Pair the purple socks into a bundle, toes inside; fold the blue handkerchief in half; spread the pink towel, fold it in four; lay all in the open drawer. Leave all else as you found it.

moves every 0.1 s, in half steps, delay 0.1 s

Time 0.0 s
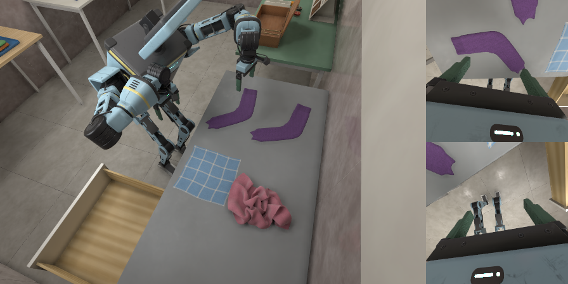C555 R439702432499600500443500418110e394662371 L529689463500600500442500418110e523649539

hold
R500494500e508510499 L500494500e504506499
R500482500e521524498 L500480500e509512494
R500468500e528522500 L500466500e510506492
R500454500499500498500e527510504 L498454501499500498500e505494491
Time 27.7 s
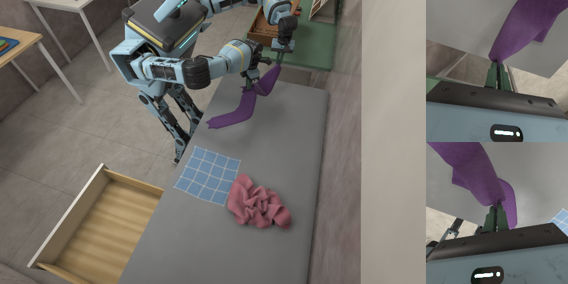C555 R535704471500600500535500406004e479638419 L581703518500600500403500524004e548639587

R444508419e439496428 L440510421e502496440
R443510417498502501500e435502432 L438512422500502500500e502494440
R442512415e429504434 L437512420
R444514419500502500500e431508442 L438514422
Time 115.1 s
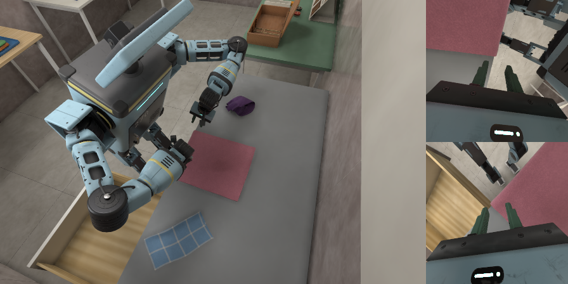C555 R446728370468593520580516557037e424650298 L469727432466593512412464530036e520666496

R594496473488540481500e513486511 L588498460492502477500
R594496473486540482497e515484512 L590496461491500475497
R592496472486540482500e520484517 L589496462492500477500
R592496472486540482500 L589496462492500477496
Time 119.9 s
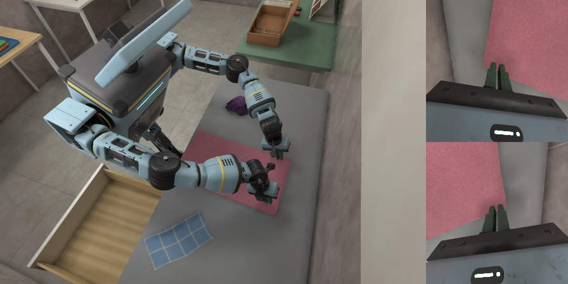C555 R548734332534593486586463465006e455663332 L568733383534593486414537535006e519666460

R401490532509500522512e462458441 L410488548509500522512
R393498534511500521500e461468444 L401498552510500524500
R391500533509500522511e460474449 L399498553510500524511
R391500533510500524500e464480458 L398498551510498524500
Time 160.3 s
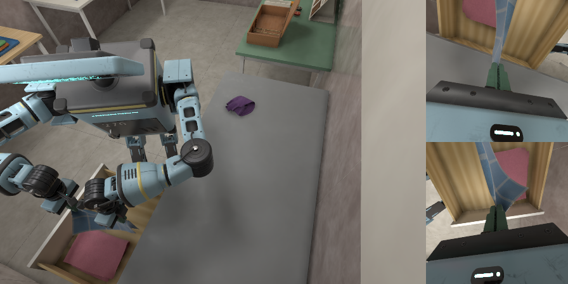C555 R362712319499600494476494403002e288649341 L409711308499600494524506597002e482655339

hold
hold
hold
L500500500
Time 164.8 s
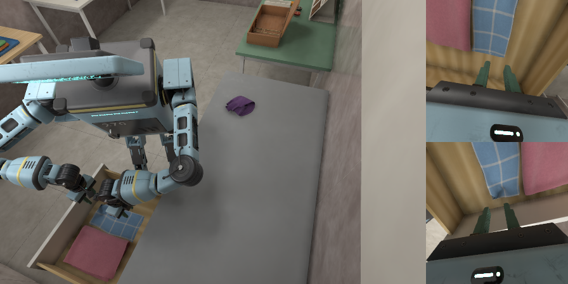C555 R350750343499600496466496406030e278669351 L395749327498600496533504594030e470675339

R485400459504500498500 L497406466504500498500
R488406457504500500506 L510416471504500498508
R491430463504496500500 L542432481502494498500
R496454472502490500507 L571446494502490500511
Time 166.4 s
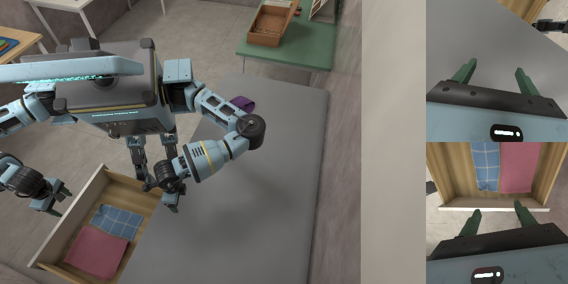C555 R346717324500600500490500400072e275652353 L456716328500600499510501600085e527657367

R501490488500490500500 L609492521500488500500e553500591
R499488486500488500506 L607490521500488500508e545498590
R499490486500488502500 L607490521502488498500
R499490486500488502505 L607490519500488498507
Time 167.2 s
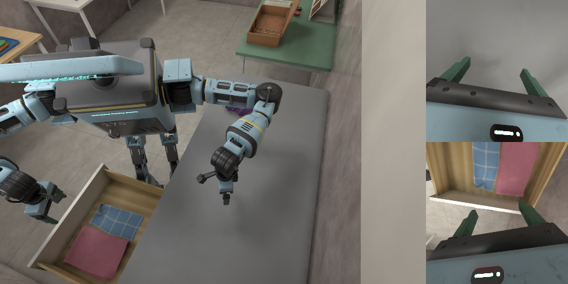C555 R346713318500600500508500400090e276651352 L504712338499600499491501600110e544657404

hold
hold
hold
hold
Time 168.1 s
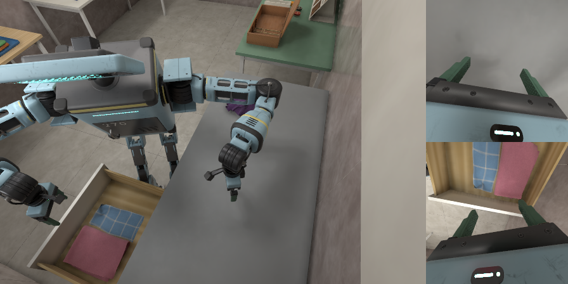C555 R348712317500600500511500401090e279651348 L508712340500600499489501599110e545657411

B500500554
B500500562
B500500569
B500500574
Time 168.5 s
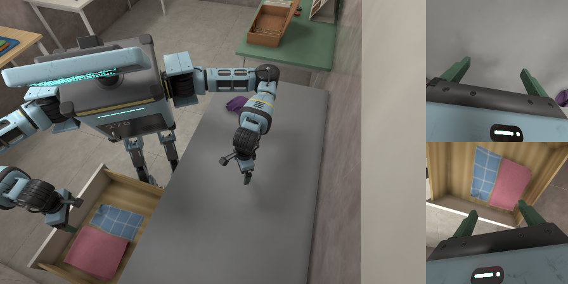C555 R367712310500600500527500404090e293651330 L522711360500600499472501596110e546657434

B500500576
B500500578
B500500578
B500500577
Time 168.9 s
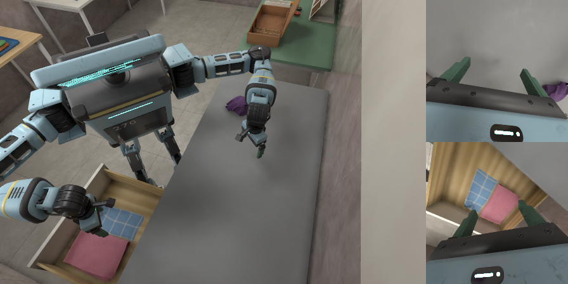C555 R391712306499600500546500411090e318651309 L533712386500600499454501589110e541657467

B500500573
B500500567
B500500559
B500500551
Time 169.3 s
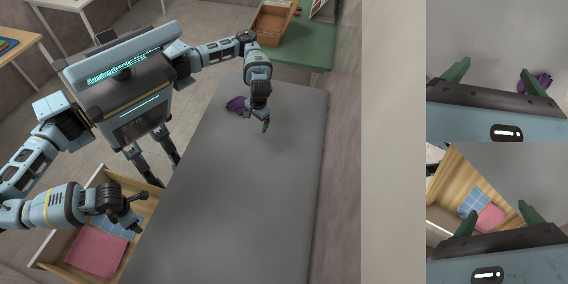C555 R422712308499600500566500425090e346651294 L539712420500600499433501574110e529657498

B500500541
B500500530
B500500519
hold
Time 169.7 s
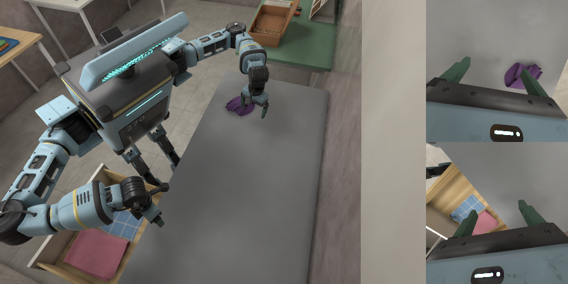C555 R436712312500600500575500434090e364651288 L539712437500600499425501566110e519657514

hold
hold
L486502527500504500500 B500500501
L473506560500506500500
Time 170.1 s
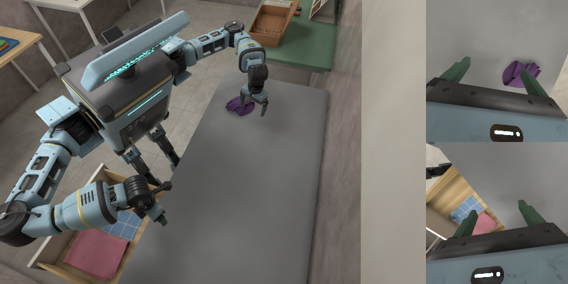C555 R438712313500600500576500435090e366651288 L539712440500600499423501564110e518657515

L462508582500508500500
L459508587500510500500
L457508589501512502500
L459512587501512502500
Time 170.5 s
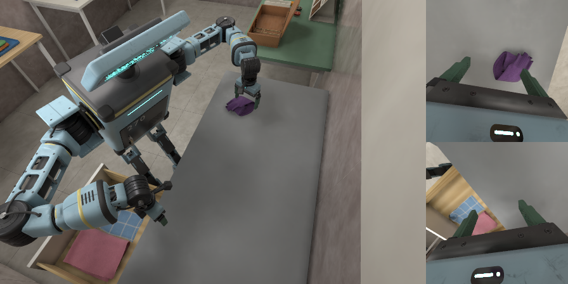C555 R438712313500600500576500436090e366651288 L531713456501600499427501569110e505658530

L471524580501508502500e420506555
L486536567500506500500
L502544543
L514544525
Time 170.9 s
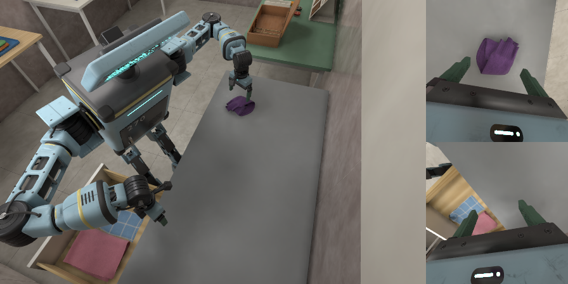C555 R438712313500600500576500436090e366651288 L525718473500600499432501573110e488659541

L512530511503500500500
hold
hold
hold
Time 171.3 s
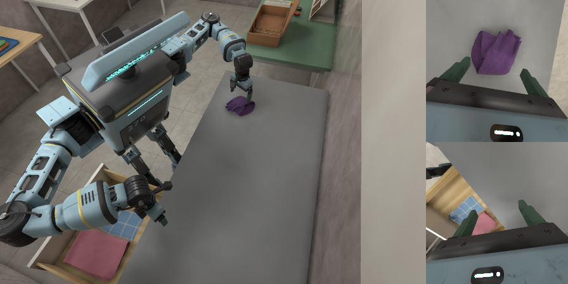C555 R439712313500600500576500436090e366651288 L527725477500600500433500574110e487658542

hold
hold
L500500497
hold
hold
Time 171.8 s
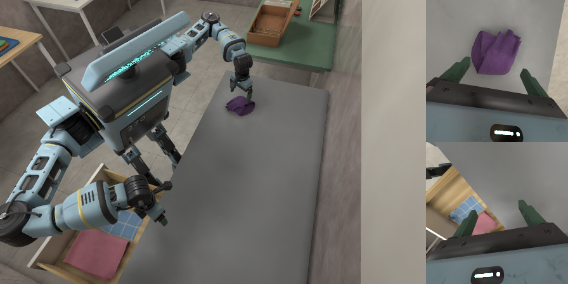C555 R439712313500600500576500436090e366651288 L527724477500600500432500574110e488658542

hold
L499514498
L496538498498502501500
L492560496
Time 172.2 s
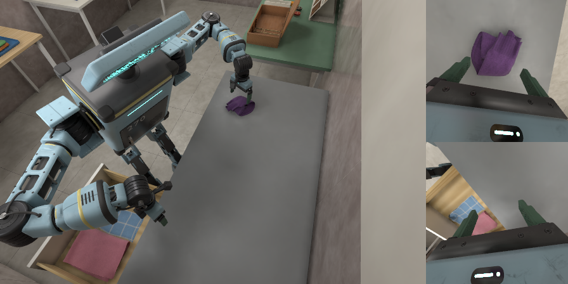C555 R438712313500600500576500436090e366651288 L527727476500600500433500574110e488658541

L490570495500502500500
L492566496
L496558498499502498500
L497540500
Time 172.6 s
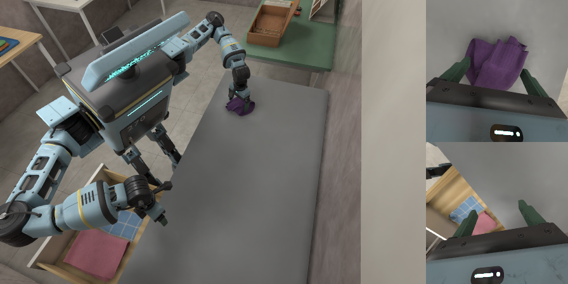C555 R439712313500600500576500436090e366651288 L525741475499600500434500575110e492658539

L500520500
L498508501501500502460
L498504501501500502460
L498502501503500503460
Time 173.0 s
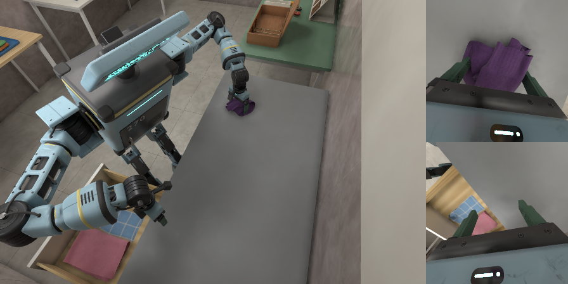C555 R438712313500600500577500436090e366651288 L525744475501600499434502575107e493658539

L500502503503500503490
L500502503501500502490
L498502501501500502490
L498504501501500502490
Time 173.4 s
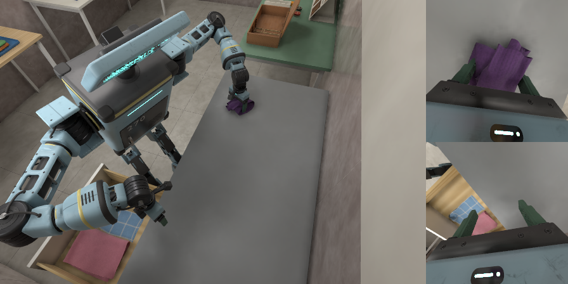C555 R438712313500600500576500436090e366651288 L525744475501600499434501575076e493658539

L500502503501500502490
L500502503501500502490
L500502503501500502490
L498502501501500502490
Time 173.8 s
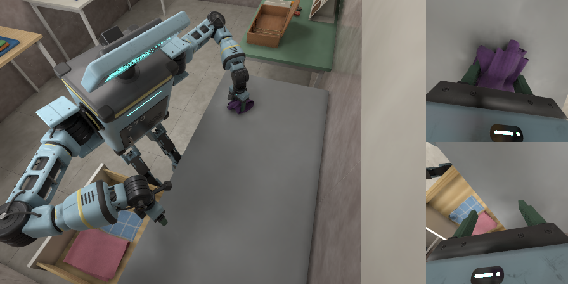C555 R438712313500600500576500436090e366651288 L525744475501600499434501575062e493658539

L498502501501500502490
L498502501501500502490
L500502503501500502490
L500504503501500502490
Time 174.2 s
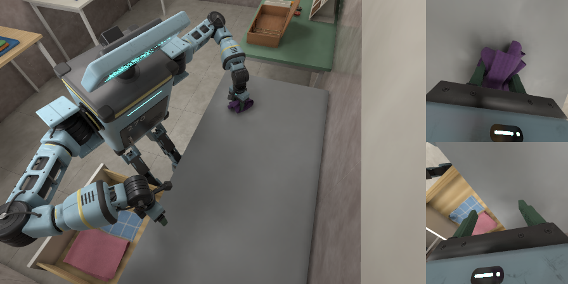C555 R438712313500600500576500436090e366651288 L525744475500600499434501575042e493658539

L498502501501500502490
L498502501501498502490
L498502501501498502490
L500502503501500502490
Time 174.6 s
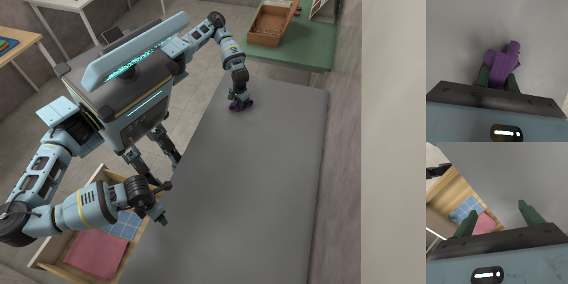C555 R438712313500600500576500436090e366651288 L525744475500600499434501575025e493658539

L500502503501500502490
L500502500500500500490
L500502500500500500490
L498502501501500502490
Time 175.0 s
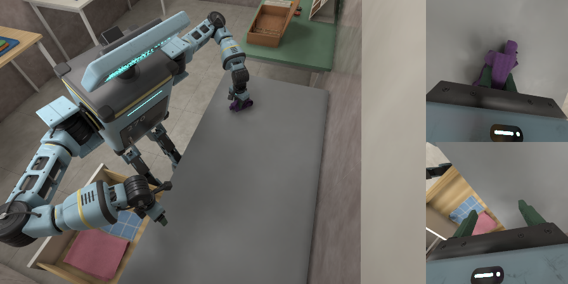C555 R438712313500600500576500436090e366651288 L525744475500600499434501575019e493658538

L498502501501500502491
L498502501501500502491
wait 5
L500476500
L500448500
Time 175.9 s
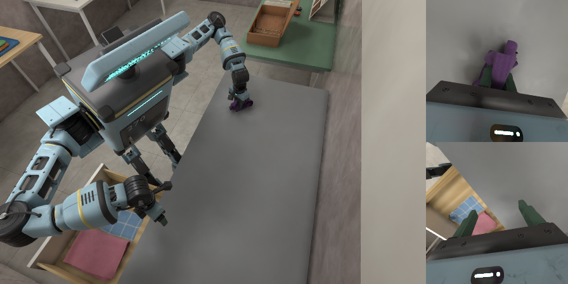C555 R438712313500600500576500436090e366651288 L525744475500600500434501575018e493658538

L502428499
L499422493
L498428473500502500500
L500440450
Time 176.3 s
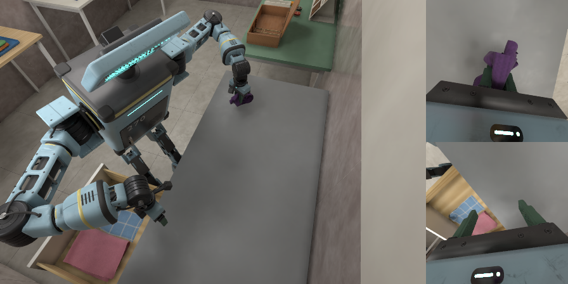C555 R438712313500600500576500436090e366651288 L525730474500600500434500575018e490656541

L500460426501502502500
L500478408501504502500
L498490399500506500500
L498494399
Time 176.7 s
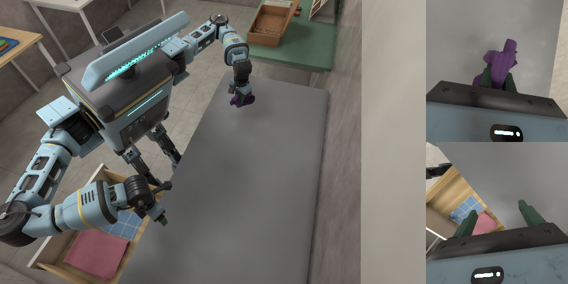C555 R438712313500600499576500436090e366651288 L525721462500600500435500576018e501658533

L498494399500504500500
L498492399500504500500e571502408
L497492400500504500500e563494404
L497492400500504500500e555498404
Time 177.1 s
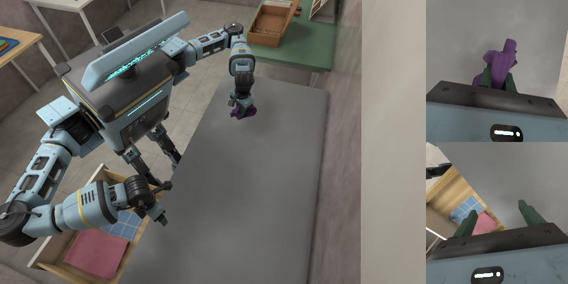C555 R438712313500600499576500436090e366651288 L524719438500600500438500578018e518660515

L497496400500504500500e548504402
L498492402498504501500
L499492409498506501500
L498494420
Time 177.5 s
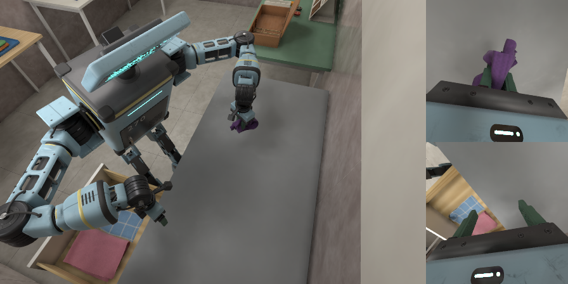C555 R438713313500600500576500436090e366651288 L524717416500600500440499580018e529660493

L497498453
hold
hold
L501500502
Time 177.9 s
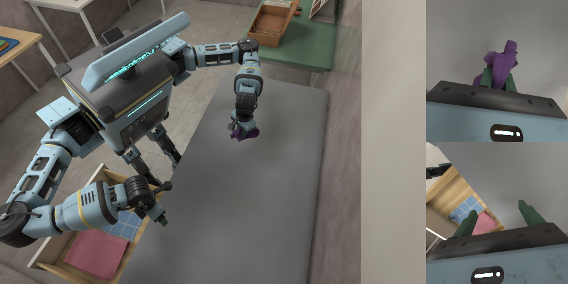C555 R439712313500600500577500436090e366651288 L523717405499600500441500581018e532660482

hold
hold
hold
hold
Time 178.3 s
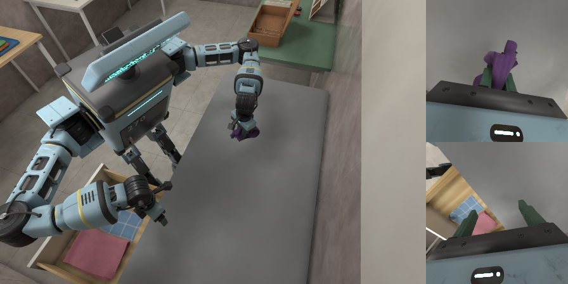C555 R438712313500600500576500436090e366651288 L524717405499600500441500581018e532660483

hold
L500500500502502499500
B500500499
B500500493
B500500483
B500500471
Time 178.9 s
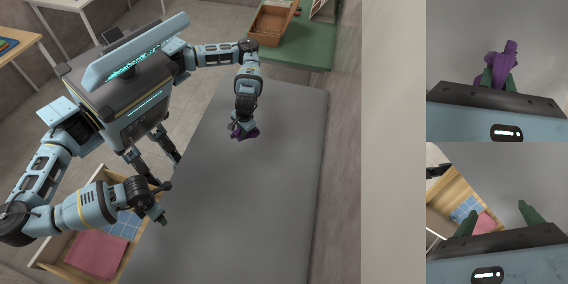C555 R438712313500600500576500435090e365651288 L523717405500600500442500582018e532660481

B500500459
B500500450
B500500441
B500500434
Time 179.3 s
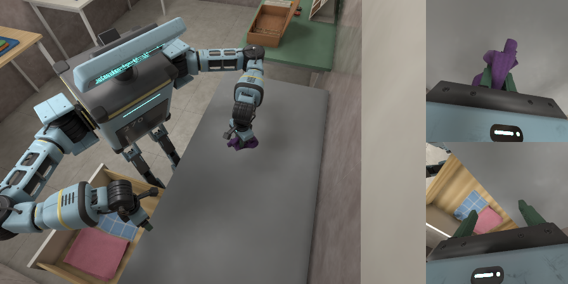C555 R424712309500600500568500427090e349651293 L520717390500600500452500588018e537660465

B500500428
B500500425
B500500422
B500500422
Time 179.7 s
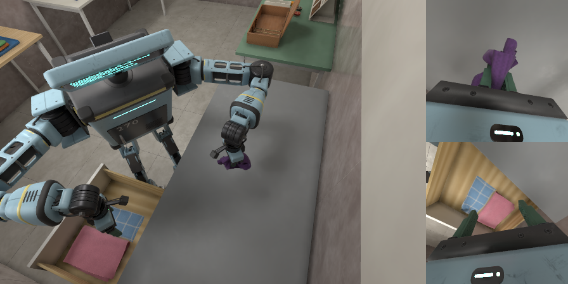C555 R398712306500600500551500414090e321651306 L509717366500600500471500596018e542660435

B500500423
B500500427
B500500433
B500500439
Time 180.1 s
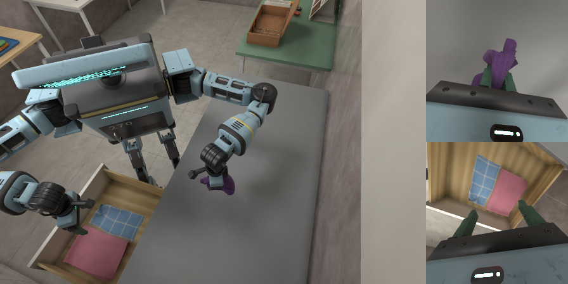C555 R373712309500600500532500405090e296651327 L494717344500600501492500600017e540660402

B500500447
B500500456
B500500467
B500500479
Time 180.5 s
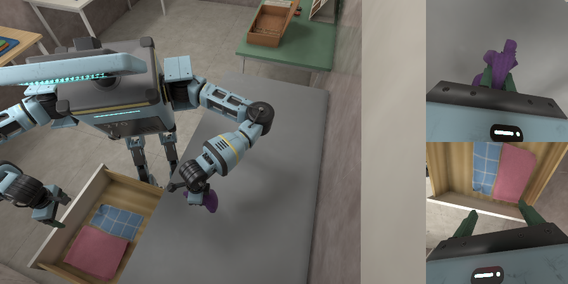C555 R351712315500600500514500401090e280651345 L476717328500600500511500599017e534660379

B500500491
hold
hold
hold
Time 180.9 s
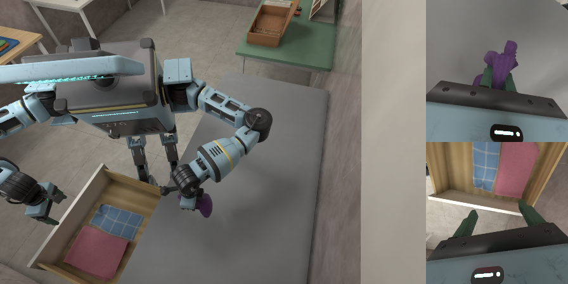C555 R347712317500600500510500401090e277651350 L472717325500600500514500599017e532660374

hold
hold
L463502510502504500500
L424506521502506498500
L403508525504508498500
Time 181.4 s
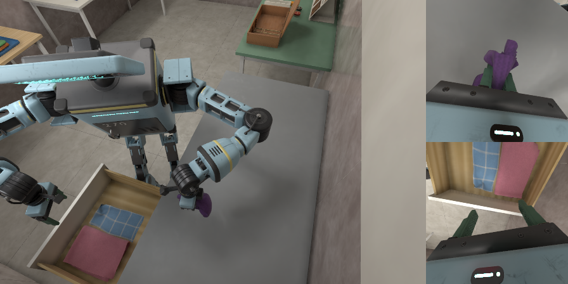C555 R347712317499600500510500401090e277651350 L470717326500600501515499599017e531660373

L401508525504508500500
L399508526504508500500e438502438
L399508528504506500500
L399506526504506500500
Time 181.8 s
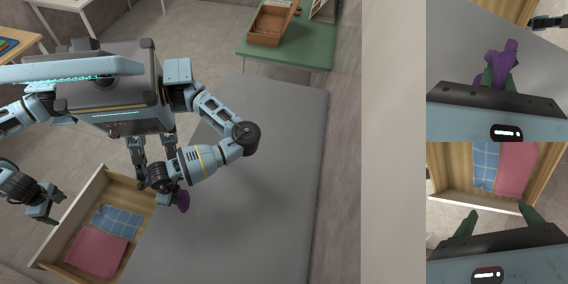C555 R347712317499600500510500401090e277651350 L449719331501600504520496598017e519662359

L399508526504508500500
L399508526504508500500
L399508528504508498500e408506453
L401508527504508498500e406502459
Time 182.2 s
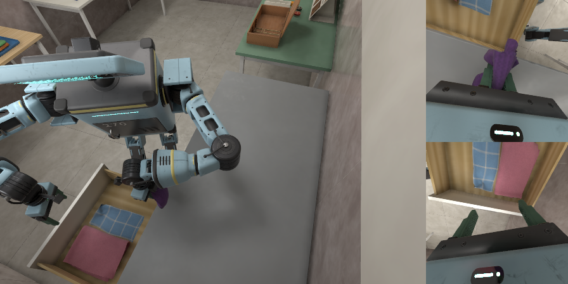C555 R347712317499600500510500401090e277651350 L427720337502600507525493597017e502664347

L401508527504508500500
L399508526504508500500
L401512527502508500500
L407528527504508500500
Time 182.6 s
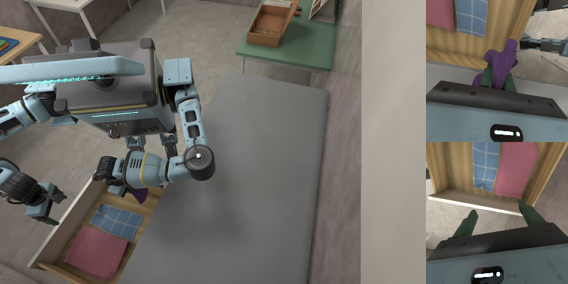C555 R347712317499600500510500401090e277651350 L405722343504599510530490595017e480665339

L419550526504506500500
L446574521e443538505
L472592515500502502500
L491602511500502502500
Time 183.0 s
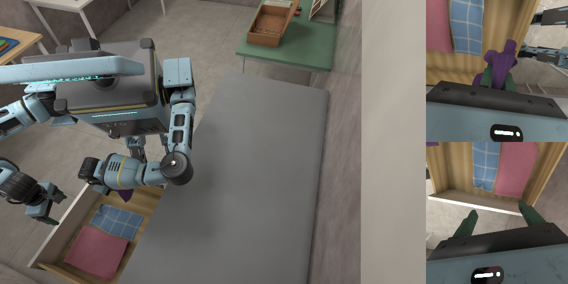C555 R347712317499600500510500401090e277651350 L388732348505599512533487594017e462672338

L501604510
L503604508
L503602508e492550515
L505594509e492544515
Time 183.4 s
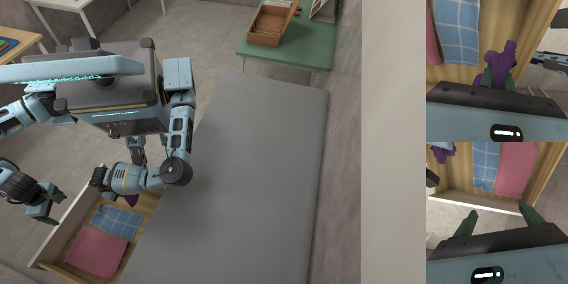C555 R347712317499600500510500401090e277651350 L387755350504599512533487593017e460685342

L505584509e492542517
L503570508
L503560508
L503552506
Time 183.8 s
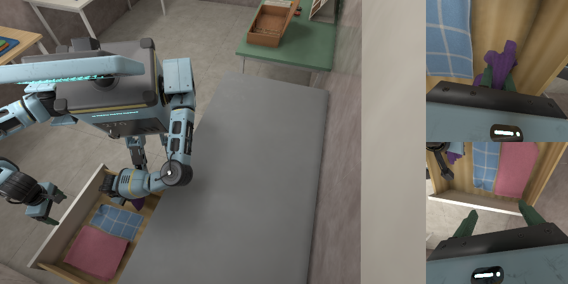C555 R347712317499600500510500401090e277651350 L387773352504599512533487593017e458694345

L501546506500500500540
L502528504500500500540
L500508502500500500534
hold
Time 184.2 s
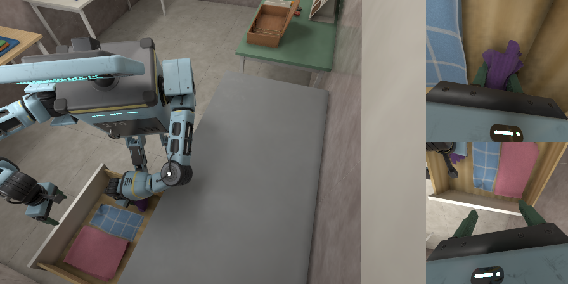C555 R347712317499600500510500401090e277651350 L388783353504599512533487593042e457699348

hold
hold
hold
hold
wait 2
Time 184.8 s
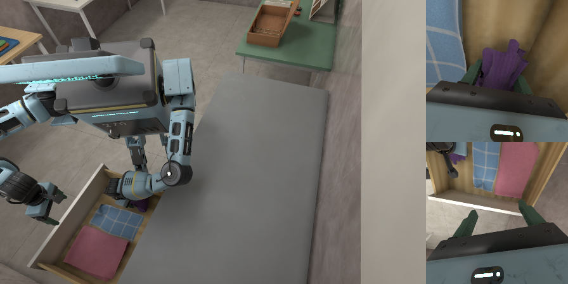C555 R347712317499600500510500401090e277651350 L388783353504599512533487594062e457699348

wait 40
L500500500500500500513
L500496498
L500486498
L498466496
L499448494
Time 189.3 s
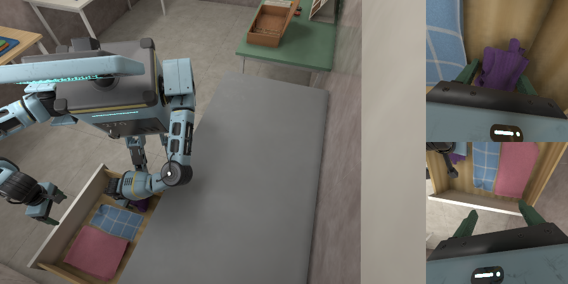C555 R347712317499600500510500401090e277651350 L388781353504599512533488594075e457698348

L499438494e506462480
L497434494
L497424494
L497410492500500500500
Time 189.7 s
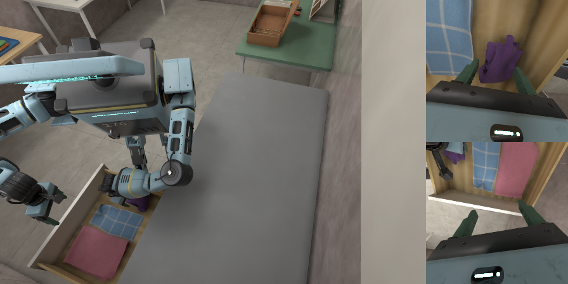C555 R347712317499600500510500401090e277651350 L388770352504599512533488594075e459691344

L497402490
L497398492
L497398492e504440484
L499398492
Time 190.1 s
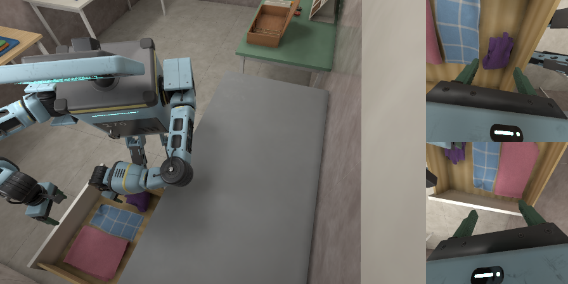C555 R347712317499600500510500401090e277651350 L387751350504599511533488594075e461681340

L511400491
L529408491500498500503
L557428487498490500500
L582448488496484500504
